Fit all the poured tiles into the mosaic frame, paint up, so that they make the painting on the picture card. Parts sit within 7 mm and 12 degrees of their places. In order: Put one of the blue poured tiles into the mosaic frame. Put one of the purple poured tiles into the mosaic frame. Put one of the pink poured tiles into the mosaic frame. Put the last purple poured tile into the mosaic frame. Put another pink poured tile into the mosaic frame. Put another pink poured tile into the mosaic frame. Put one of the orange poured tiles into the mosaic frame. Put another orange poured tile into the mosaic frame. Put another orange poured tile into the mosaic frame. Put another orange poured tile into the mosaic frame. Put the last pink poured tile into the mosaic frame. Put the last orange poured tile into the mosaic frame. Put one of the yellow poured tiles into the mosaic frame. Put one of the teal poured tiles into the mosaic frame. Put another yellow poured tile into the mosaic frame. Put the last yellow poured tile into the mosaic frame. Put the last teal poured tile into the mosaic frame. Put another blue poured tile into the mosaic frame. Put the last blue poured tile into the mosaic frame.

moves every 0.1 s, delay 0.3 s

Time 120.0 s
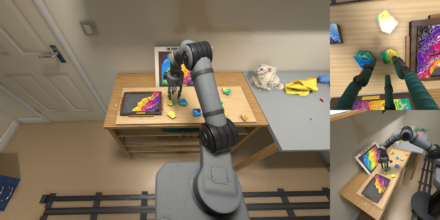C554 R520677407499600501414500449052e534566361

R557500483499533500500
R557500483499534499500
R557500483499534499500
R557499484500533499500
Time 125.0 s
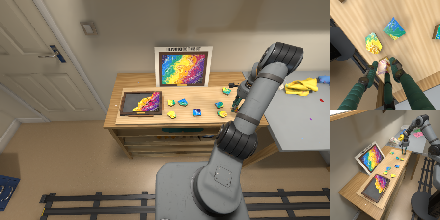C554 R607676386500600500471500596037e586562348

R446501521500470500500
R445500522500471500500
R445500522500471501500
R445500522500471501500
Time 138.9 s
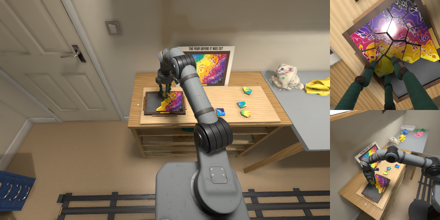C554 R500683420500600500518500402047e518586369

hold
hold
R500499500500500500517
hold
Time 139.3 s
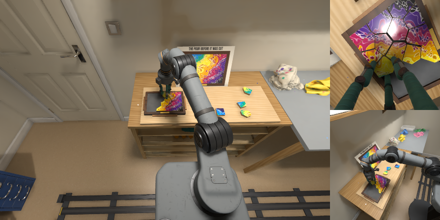C554 R500683420500600500518500402047e518586369

R500500500
hold
hold
hold
R500499500
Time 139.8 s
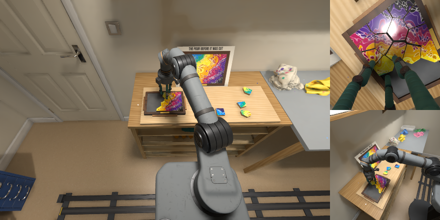C554 R500683420500600500518500402065e518586369

R500492500
R501486500
R507487498500502500500
R516491497500505500500
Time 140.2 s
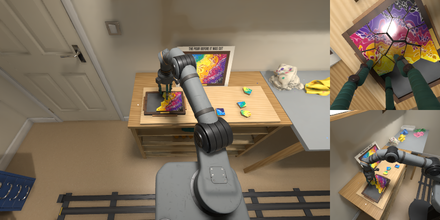C554 R500681420500600500518500402065e518585368

R529494496500509500500
R541495496500513500500
R551497494500516500500
R558499492499518500500
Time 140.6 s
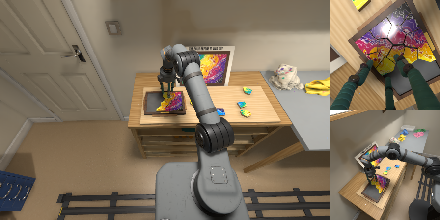C554 R508677419500600501511501401064e523579367

R561500491499519500500
R562500492500520500500
R561500492500520500500
R560499492500519500500
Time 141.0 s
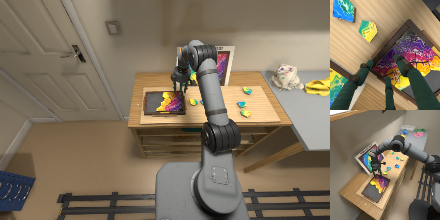C554 R536677415500600500480500402064e539573365

R561500492500519500500
R561500492499519500500
R561500492499519500500
R561500492500519499500
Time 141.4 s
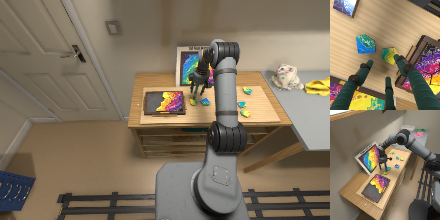C554 R560677412500600501455501411064e557570363

R561500492500519499500
R561500492500520500500
R561500492500520500500
R561501492500519499500
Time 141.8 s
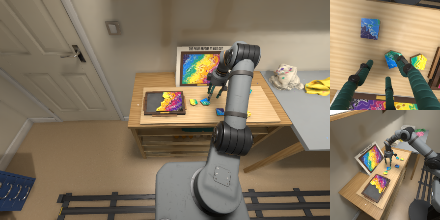C554 R587676409500600500431500428064e574571361

R561501493500519499500
R559501493500519499500
R554504494500517499500
R545507495501514499500
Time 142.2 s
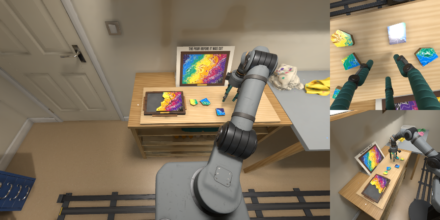C554 R614677406500600500412499452064e590578358

R532511497501510499500
R520513498500506499500
R510509500500503499500
hold
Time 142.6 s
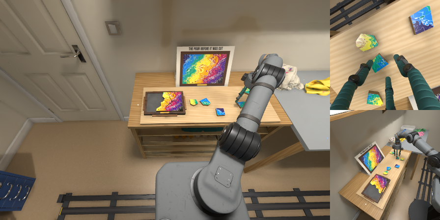C554 R634680403500600500404500473065e602591356

hold
hold
hold
hold
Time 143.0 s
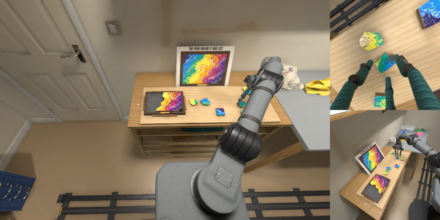C554 R637682403500600500403500475064e603595356

R501505501
R502510501
R502513500
R501513500
R500510500
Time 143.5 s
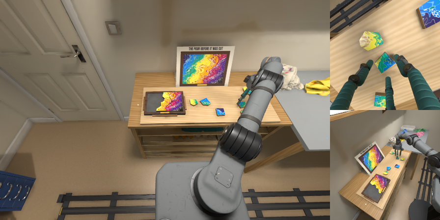C554 R637683403501600500403500475064e604598356

R500507501
hold
hold
R500500500
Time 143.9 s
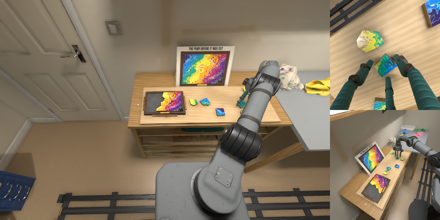C554 R637688403501600500403500475065e604601356

hold
R500500500500500501480
hold
hold
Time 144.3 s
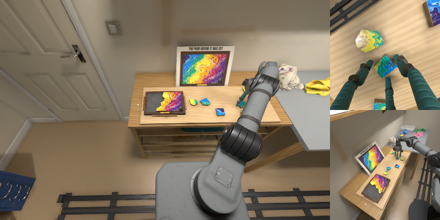C554 R637689403501600500403500475065e604601356

hold
hold
hold
R500498500500500500493
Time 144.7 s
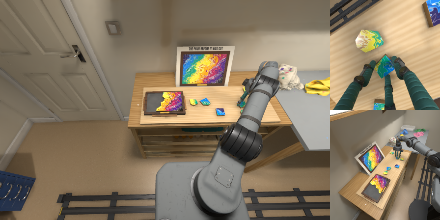C554 R637689403500600500403500475050e604602356

R500489500500500500504
R499480500
R493478500
R484479502
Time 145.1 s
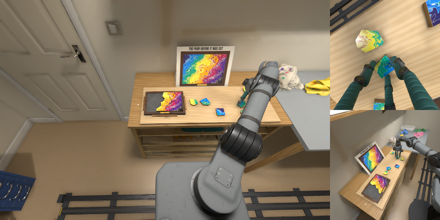C554 R637685403500600500403500475049e604601356

R471483504500501500500
R459487505
R448492506499502499500
R441497507499502500500
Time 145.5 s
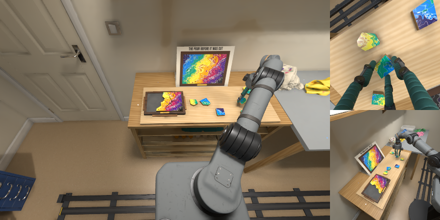C554 R630678404500600501403500476049e599588356

R438500508499502500500
R439500507500502500500
R439500507500502501500
R439500507499502501500
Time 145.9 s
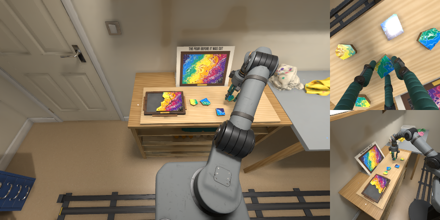C554 R605676407501600500402501479049e583575359

R439500508499502500500
R439500508500502500500
R439500508
R440499508500502501500
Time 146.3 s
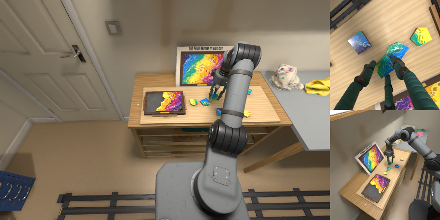C554 R578676411501600500402500482049e566570363

R440500508
R440500509500502500500
R439500509501502500500
R439500508501502500500
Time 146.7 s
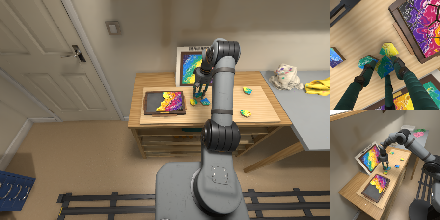C554 R551676414500600500401500485049e549570365

R439500508500502500500
R440500509500502500500
R439501509501502500500
R440501508501502501500
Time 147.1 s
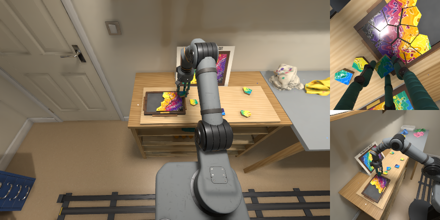C554 R520676418500600499401500489049e531573367

R447502507
R456505507501501500500
R468508505
R479509503500501501500
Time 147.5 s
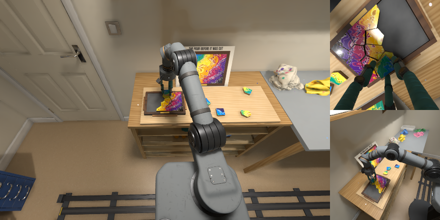C554 R498676421500600500400500491049e514583368

R491505502
hold
hold
hold
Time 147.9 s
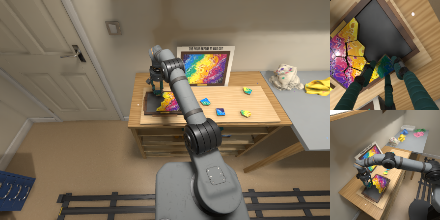C554 R488680422500600500400500493049e507591368

hold
R499502499
R499504498
R499505499
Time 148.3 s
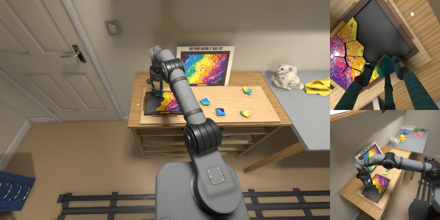C554 R488679422499600500400499492049e508591369

R499505500
R500506500
R500506500
R500505500
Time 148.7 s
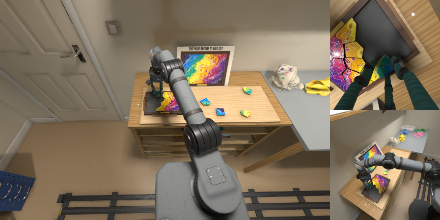C554 R487681422500600500400500492049e507592369

R500505500
R501504501
R501503502
R501502501
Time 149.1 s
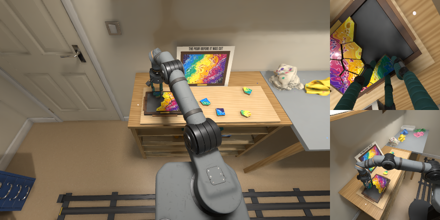C554 R487684422500600500400500493049e507593369

R500502500
hold
hold
R500500500500500499516
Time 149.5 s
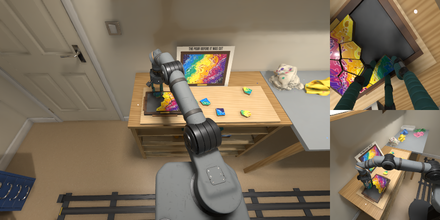C554 R488685422499600500400499493049e507594369

hold
hold
hold
hold
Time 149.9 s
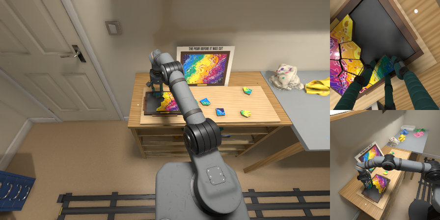C554 R487685422500600500400500493055e507595369

R500494500
R500487500
R505484498500502500500
R513486496500504500500
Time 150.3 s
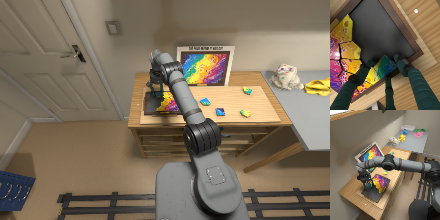C554 R487684422500600500400500493065e507594369

R525488493500507500500
R537490490500510500500
R549494487500513500500
R557498484499516500500e541473494
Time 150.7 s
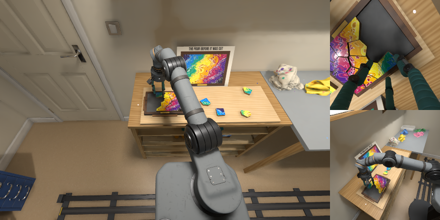C554 R494678421500600500400500499065e511584368

R561499483499517500500e543477495
R562500483499517500500
R561500483499517500500
R561500483499517500500
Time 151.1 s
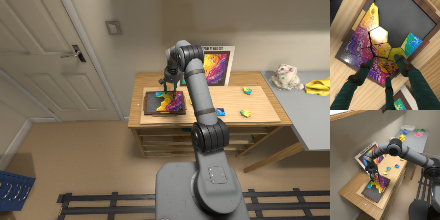C554 R517677414500600501402500522065e527571365

R561500483499517500500
R561500483500517500500
R561500483500517500500
R561500483499517500500
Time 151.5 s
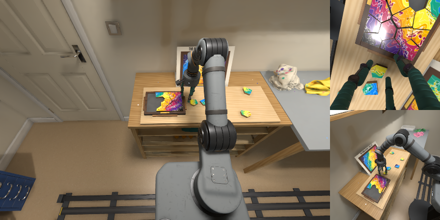C554 R545677407500600500412500547065e545565362

R561500483499517499500
R561500484499517499500
R561500484500517500500
R561500484500517500500
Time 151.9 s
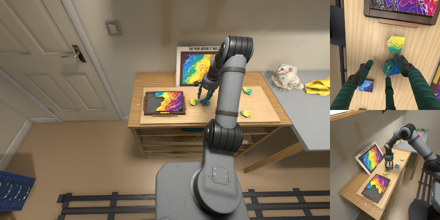C554 R573677400500600500427500568065e563562358

R561500484500517499500
R561500484500517499500
R561500484500517499500
R561501484500517500500
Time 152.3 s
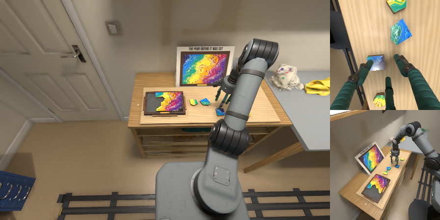C554 R603677392500600500451500587065e581564353

R556503485500516500500
R549506487500514499500
R536510491500510499500
R523513494500506499500
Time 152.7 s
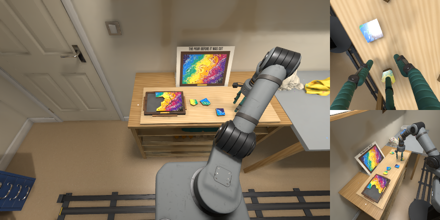C554 R626677386499600500471500596065e597569348

R512510497500503499500
hold
hold
R500500500
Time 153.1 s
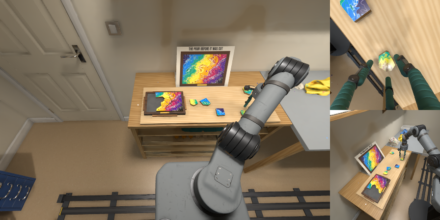C554 R638682383499600500482500598065e605576346

hold
R502504501
R503508501
R502511501
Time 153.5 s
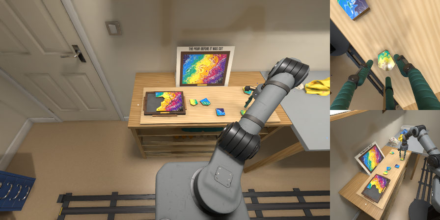C554 R638682383500600500482500598065e605576346

R501513500
R500512500
R500509500
R500504501
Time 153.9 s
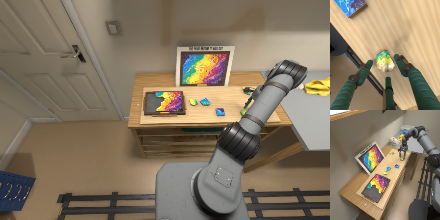C554 R639687383500600500482500598065e607579347

hold
hold
R500500500500500500480
hold
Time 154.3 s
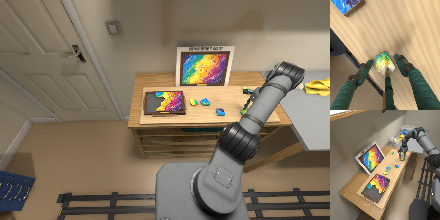C554 R639689383500600500482500598065e607581348

hold
hold
hold
hold
R500500499500500500493
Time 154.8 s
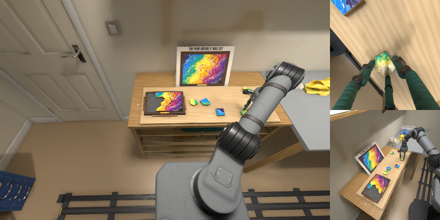C554 R639689383500600500482500598051e607581348

R500492499500500500504
R499482500
R495477501
R488479502
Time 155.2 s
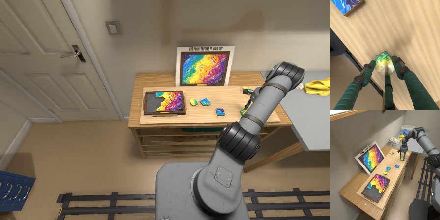C554 R639689383500600500482500598050e607580347

R475482505500499500500
R463486508
R452491509499498500500
R444496510499497501500
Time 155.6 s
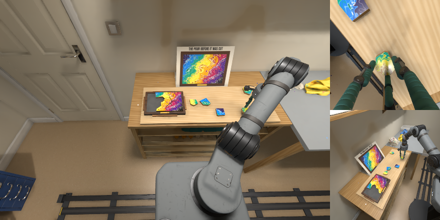C554 R633679384500600501482499598050e601572346

R440499511499497501500
R439500511499498500500
R439500511500498500500
R440500511500497501500
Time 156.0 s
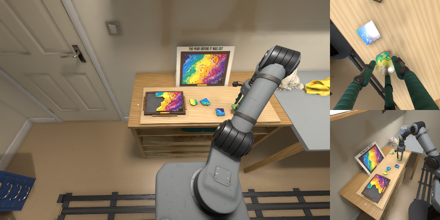C554 R610676388500600500478500598050e586564350

R440500511500497501500
R440500511500498500500
R440500512500498500500
R439500512499497501500
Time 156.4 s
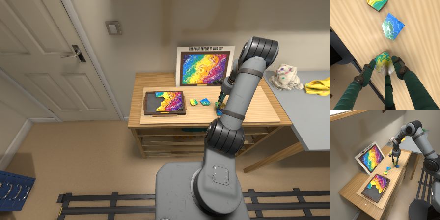C554 R586676393500600500475500597050e568560355

R440500511499497501500
R441500511500497500500
R440500512501497500500
R439500512
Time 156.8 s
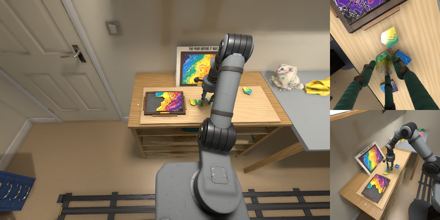C554 R559676398500600499471501596050e550560358

R440500512500498500500
R441500512500497500500
R440500512501497501500
R440501512501497501500
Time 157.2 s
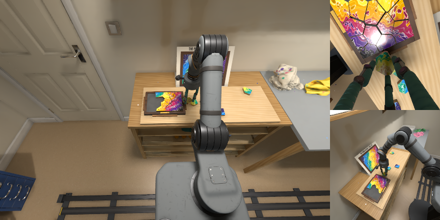C554 R532676403500600500468501595050e532563360

R445502511
R452504509501498500500
R465507507
R477508505501499501500
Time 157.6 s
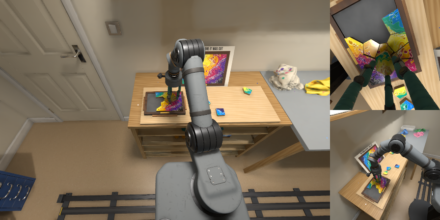C554 R503677408500600499464501593050e515569362

R489506503
R497503501
hold
R500499500
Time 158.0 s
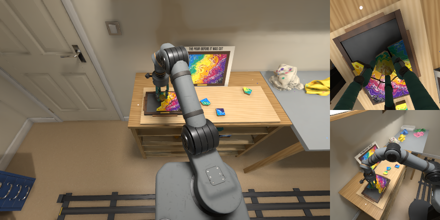C554 R491679410500600500462500592050e508575363

hold
R499501500499499500500
R498503499499498500500
R499504499500498500500
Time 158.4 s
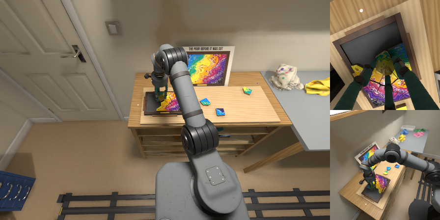C554 R491680411500600500462499593050e508575363

R499505500
R500505500
R500504500
R501503500
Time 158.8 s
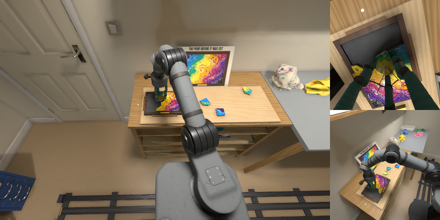C554 R490681410500600500460500592050e507576363

R501502500
R502501501
R501501501
R501501500
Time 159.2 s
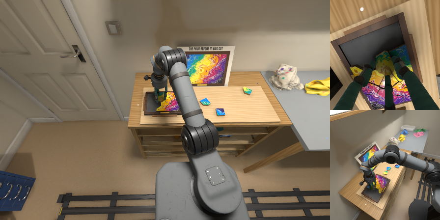C554 R490683410500600500460500592050e507577364

hold
hold
R500500500500500499514
hold
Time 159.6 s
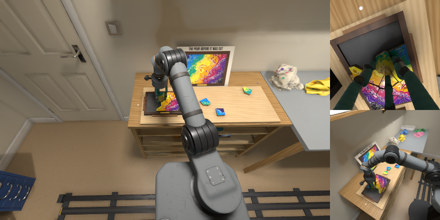C554 R491683410500600500460500592050e508577364

R499500500500500500500
hold
R500499500
R500494500
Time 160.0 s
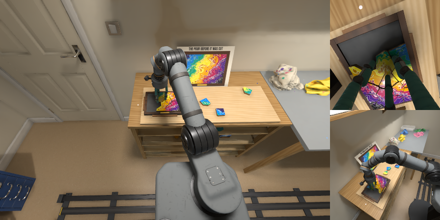C554 R491683410500600500460500592060e507577364

R501487500
R505486499500502500500
R512490499500504500500
R523494499500508500500
